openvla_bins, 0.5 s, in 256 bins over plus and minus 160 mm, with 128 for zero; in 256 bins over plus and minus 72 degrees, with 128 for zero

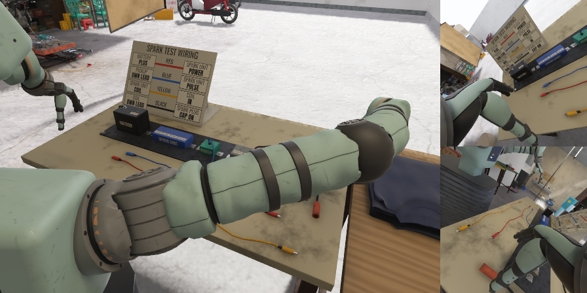R 263 77 688, -10 93 36, -94 -20 26, 81, tips 13 -11 103, 18 89 104, 3 90 105. L -398 -78 722, -2 82 57, -3 57 -82, 81, tips 13 10 103, 18 -89 104, 3 -90 105. Base. Camera 572, 1 -82 -57

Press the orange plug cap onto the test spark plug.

128 129 127 127 128 129 255 128 128 128 128 127 128 128 127 128 128 128 128 128 128 128 255 128 128 128 128 128 128 128 128 128 128 128 128
